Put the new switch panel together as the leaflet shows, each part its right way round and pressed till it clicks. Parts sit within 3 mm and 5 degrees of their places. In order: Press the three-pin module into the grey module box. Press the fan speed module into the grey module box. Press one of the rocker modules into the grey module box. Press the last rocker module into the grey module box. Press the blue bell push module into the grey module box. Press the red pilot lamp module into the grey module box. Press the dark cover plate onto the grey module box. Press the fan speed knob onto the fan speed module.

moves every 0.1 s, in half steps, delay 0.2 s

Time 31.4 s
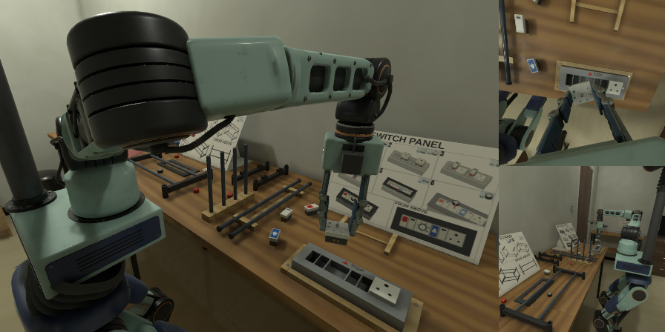C522 R548573357500600500588500452045e478503304

R506506492498608499500e496476509
R505510495498606499500e496478507
R503514495499606498500e496480507
R503518495499606498500e496480509
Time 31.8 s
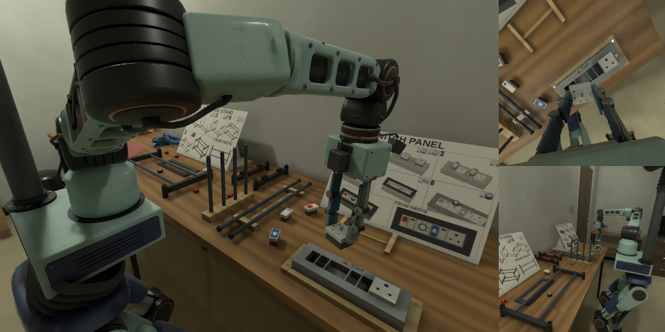C522 R549574355500600499524499403045e477498306

R501522498500608500500e499482511
R502524499500608500500e499482511
R500524500499608498500e499480513
R500524500499606498500e500480515
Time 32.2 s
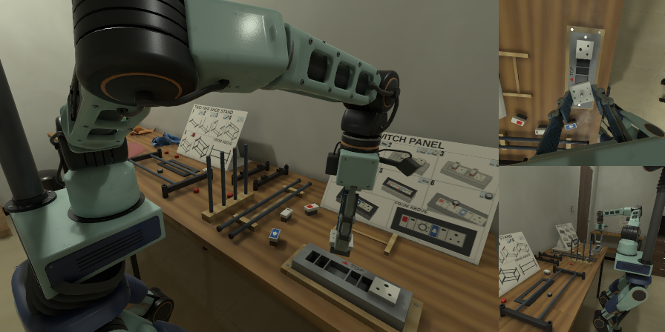C522 R550579354499600500446499416045e477494309

R500524500499606498500e502480516
R500522500500606500500e502480516
R498520501500608500500e503480518
R500516500498608499500e502476522
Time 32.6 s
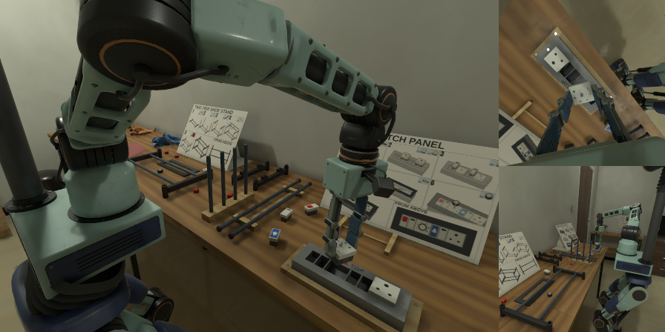C522 R550584355500600500402500481045e477490312

R499512498498604499500e500476523
R500506500499588498500e499478519
R500502500500564500500
R500500500500536500500
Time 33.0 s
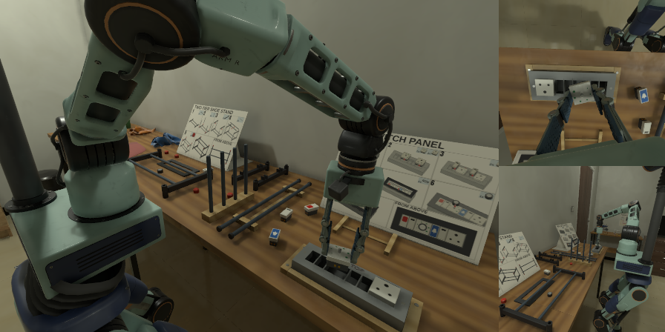C522 R550587355500600500419500558045e478485317

hold
hold
R500502500
R502508499
R504514499500498500500
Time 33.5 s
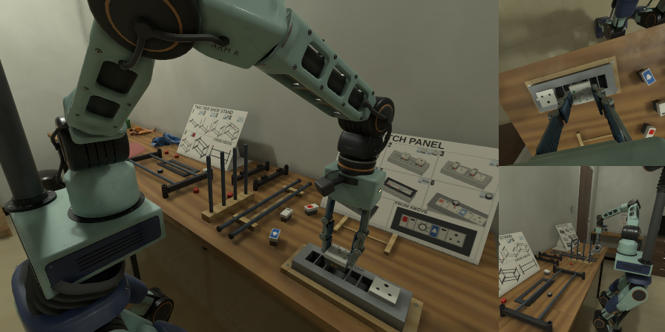C522 R550587355500600500425500566045e478483318

R504522499
R500526500
R498528501
R500528500
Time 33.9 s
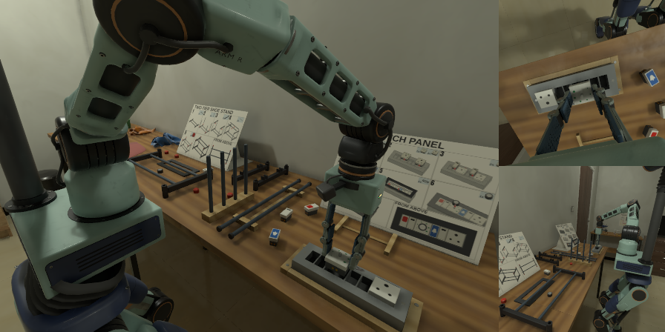C522 R550591354500600500425500566045e479485318

R500526500
R500520500
R499520498
R499522498
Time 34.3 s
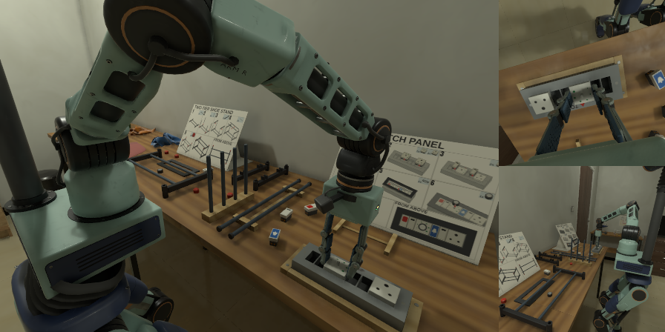C522 R550596354501600500425501566045e480487318

hold
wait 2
R500510500
R500502500499500502513
R500500500
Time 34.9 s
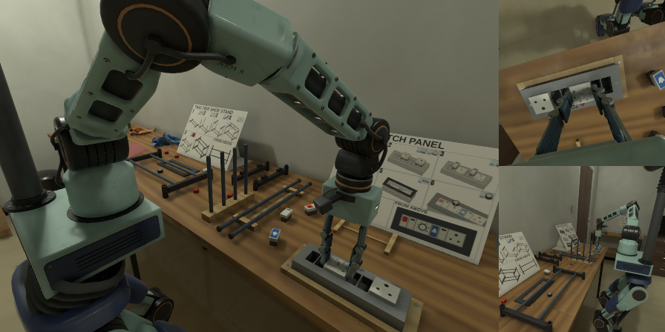C522 R550596354501600500425501566045e480486318

R500498500
hold
R500494500
R500472500
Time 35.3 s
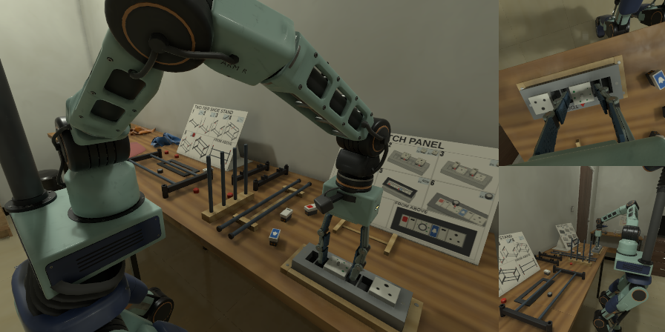C522 R550596354500600499425500566058e481486319

R499450504500496500500e484480502
R490440532500478500500e485478506
R481442561501458502503e492478515
R473460584501438502500e505488517
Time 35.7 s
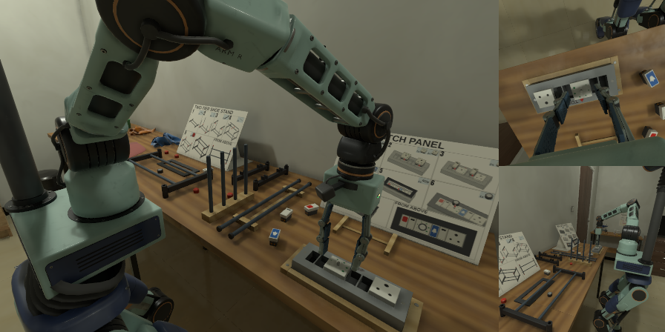C522 R549587357500600499420501560058e478482320

R469482593501424502504e515500517
R469494598502420501500e524508520
R469498600502420501500e529514523
R467502600501418502500e534520526
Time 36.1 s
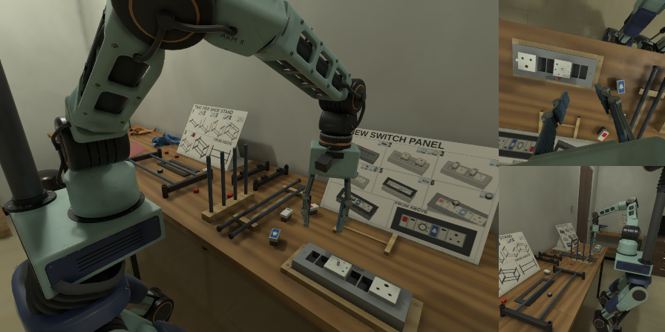C522 R543581377500600500401500511062e480481324

R467506598501418502503e539522531
R469508598502420501500e541524535
R468512596502422501500e542528540
R468520596501432502500e542530549
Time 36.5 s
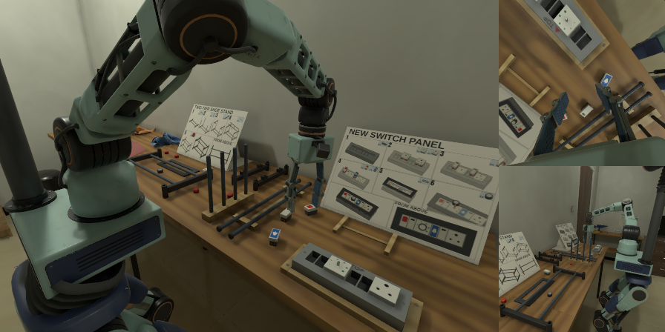C522 R536582399499600499413499451065e489485331

R472526588501446502500e541528551
R481534559502470501500e531526537
R491536527502492499500e517518518
R494524510
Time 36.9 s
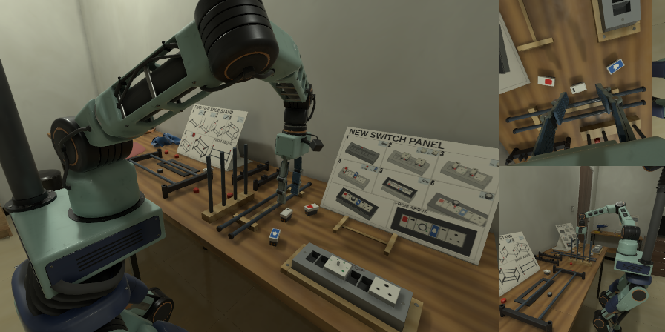C522 R531587417499600499439498421065e497491341

hold
hold
hold
hold
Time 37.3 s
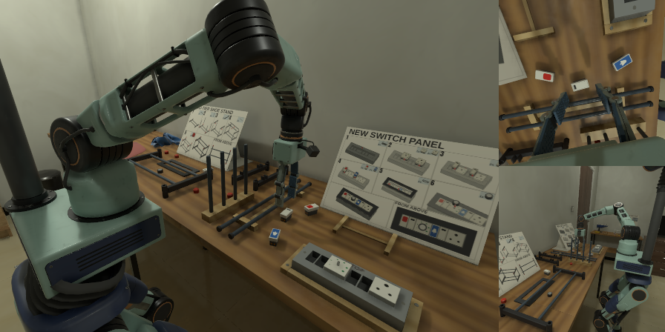C522 R530590418499600499439499421065e498493342

R502516499500500500494
R504532501501498498492
R502538501
R500536500e511522501
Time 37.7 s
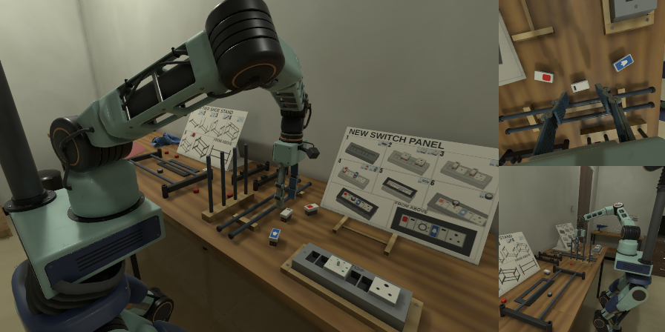C522 R531594418500600500440500420057e499494342

R501532502
R502526499
R500514500
R500504500
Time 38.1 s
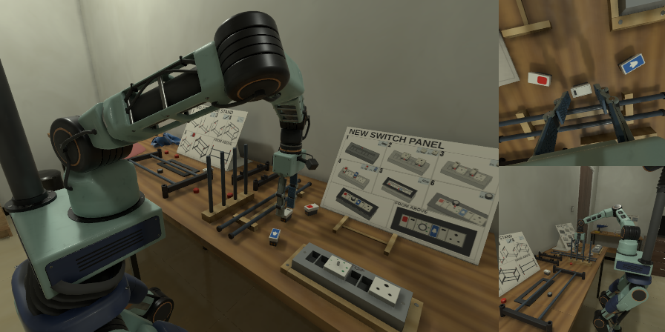C522 R531601419500600500440500420057e501498343

hold
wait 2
R500500500500500500476
hold
hold
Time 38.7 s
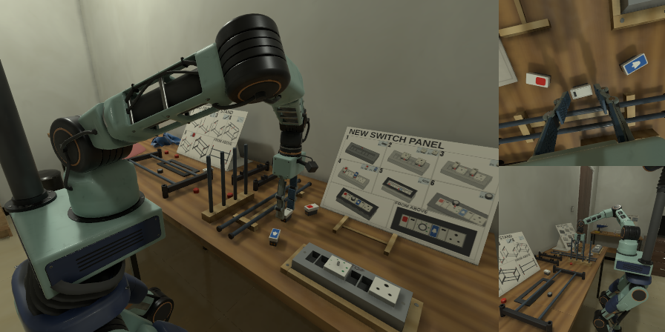C522 R531601419500600500440500420055e501498343

hold
hold
hold
R500496500
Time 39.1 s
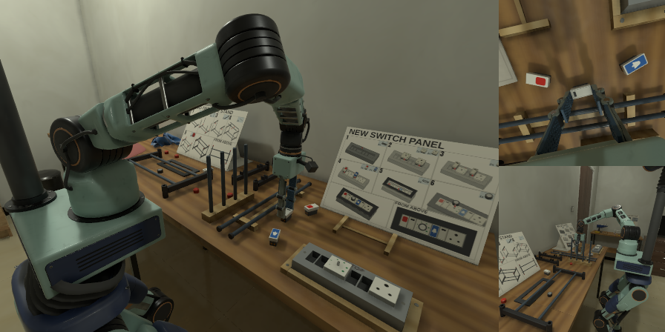C522 R531601419500600500440500420043e501498343

R500474500
R501448498e485476492
R506422484e476468480
R515410463500502500500e466462468
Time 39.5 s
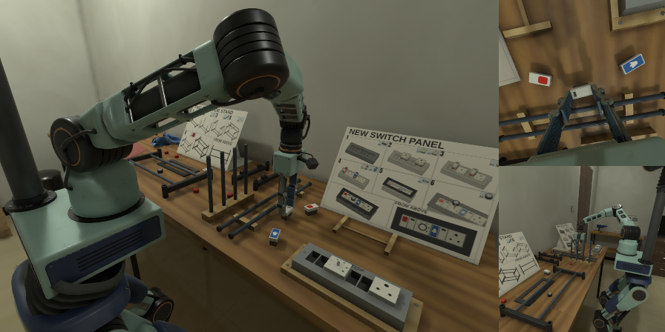C522 R531594418500600500440500420043e499495342

R528424434e465470454
R536448413501502502500e464484445
R543468399501504502500e465494441
R543480393e468502444
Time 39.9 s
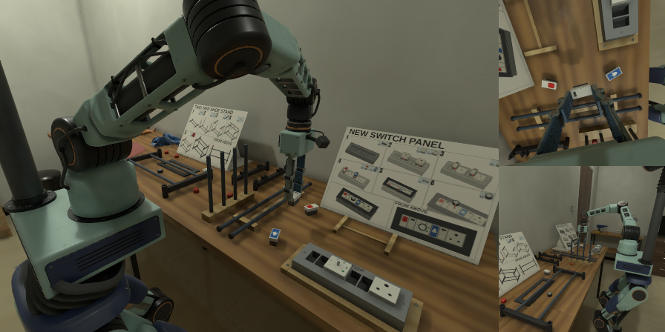C522 R536579405500600501439501421043e491488332

R545490392498504501500e472508450
R545496392e475512455
R546500394498502501500e478514458
R547502392499504498500e481516462
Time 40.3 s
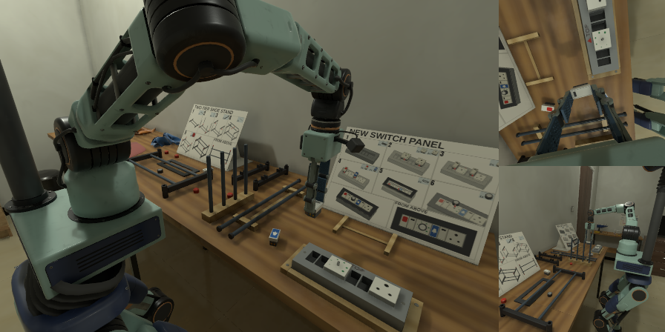C522 R546576381500600501437500423043e485490320

R545506392499504498500e484520465
R545512392e490524472
R542526402498502501500e496528476
R536538418e501532481
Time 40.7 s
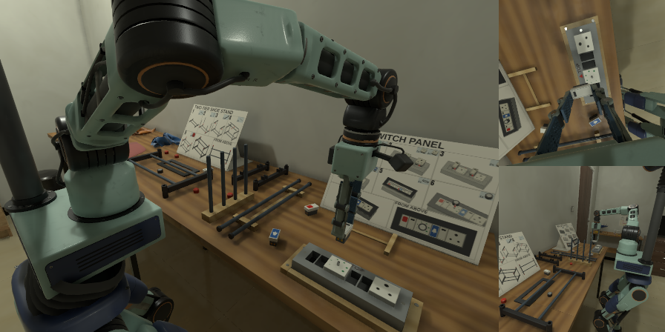C522 R557579354500600501435500424043e481495312

R522546452499502498500e505530486
R508544483
R499526498
hold
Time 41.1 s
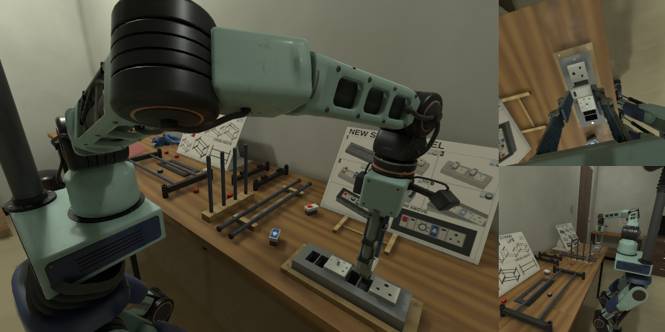C522 R561588345500600501434500425043e482501309

hold
hold
R501502502
R500508500
R502516499
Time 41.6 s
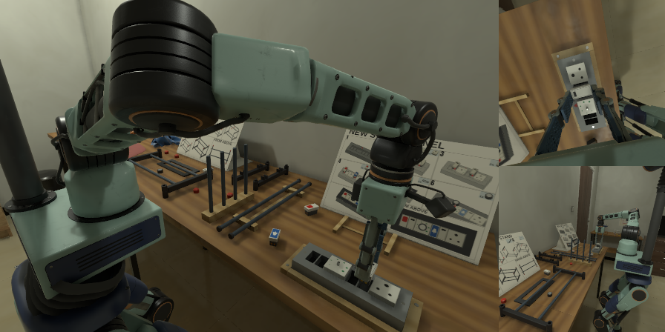C522 R560588345500600500434500425043e482502309

R502520499
R500524500
R500526500
R500526500
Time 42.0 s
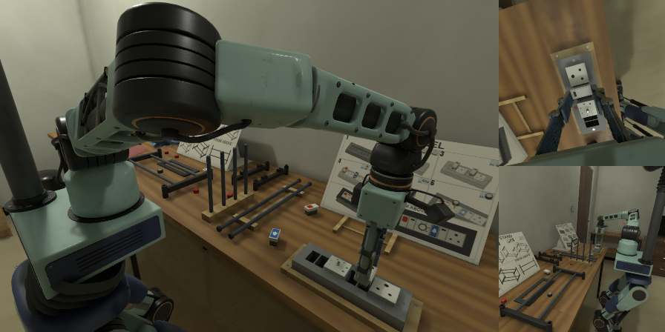C522 R561592345500600500434500425043e483503309

R500528500
R500522500
R500520500
R500516500
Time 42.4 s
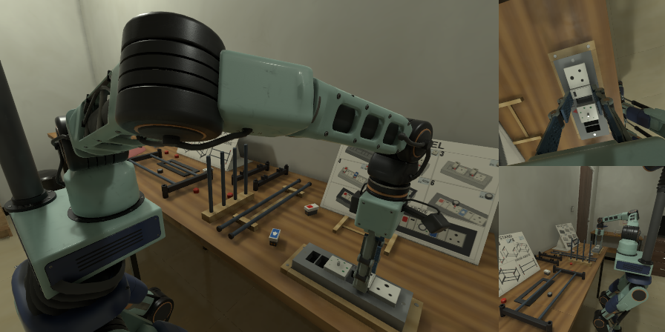C522 R561596345501600500434501425043e483504309

R500518500
R500522500
hold
hold
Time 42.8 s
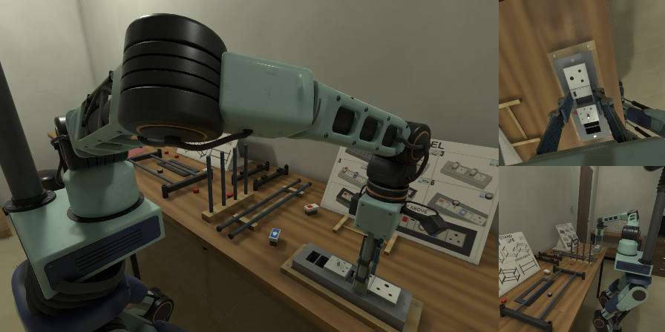C522 R561596345500600500434500425043e484504309

R500510500
R500500500502500501513
R500496500
hold
hold
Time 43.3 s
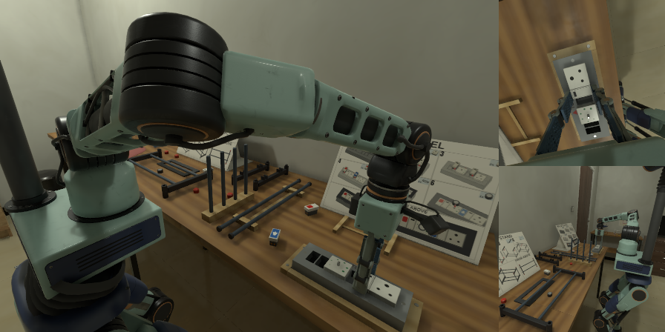C522 R561596345500600500434500425051e484504309

R500496500
R500474500
R497448505e490476503
R482436534e488466508
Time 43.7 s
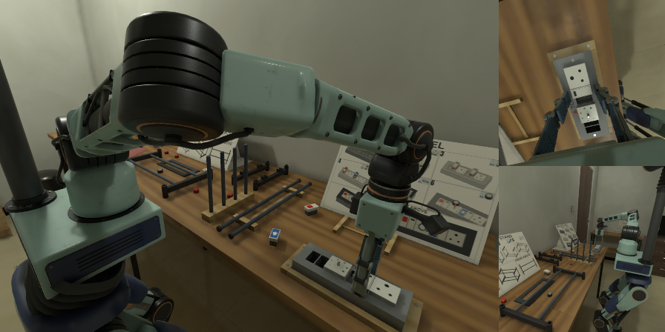C522 R561595345500600501434500425057e483503309

R467440567e490458515
R461454593498502501500e502458529
R462474606498504501500e512468536
R468488612500504500500e522478542
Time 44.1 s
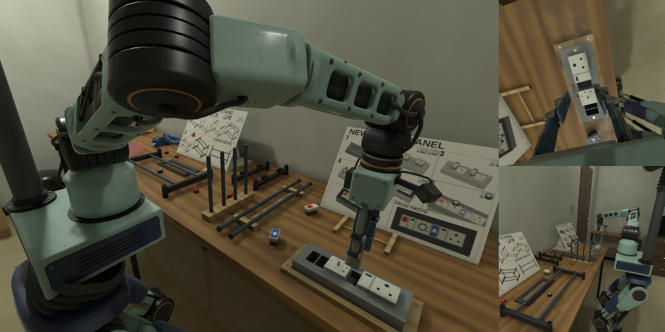C522 R555581358500600500433500425056e481494313

R472490618501504502503e530484550
R474494619501504502500e534488557
R474498619e535492561
R476498618502502499500e534494563
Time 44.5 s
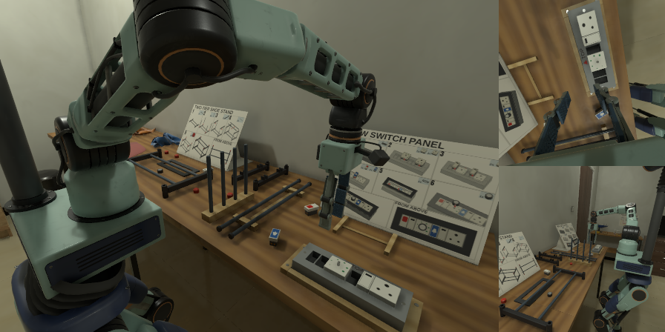C522 R549578381500600500431500427058e487490324

R476496616502504499500e533496568
R473496615500504500500e530498571
R471496616502504499500e529500575
R468496617502504499500e525500576
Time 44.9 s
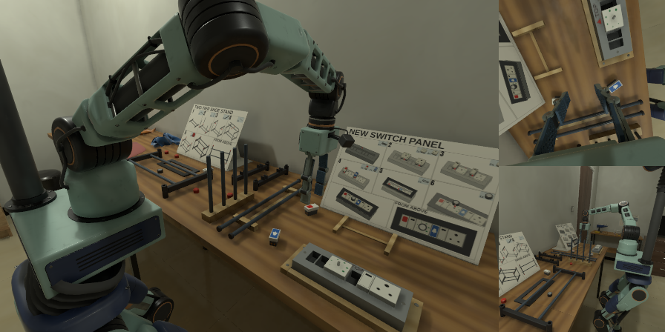C522 R544578407500600500430500429059e495489339

R465496615502504499503e522502579
R460498612502504499503e518502580
R456498612e512502582
R451498611502502499500e509504585
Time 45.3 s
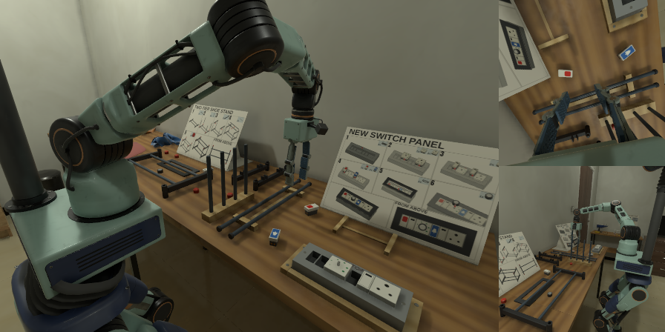C522 R535577436500600500427500432062e500489358

R449496609502504499500e505506586
R446496606502504499500e498506585
R440496606502504499500e493508587
R435496603e488508586
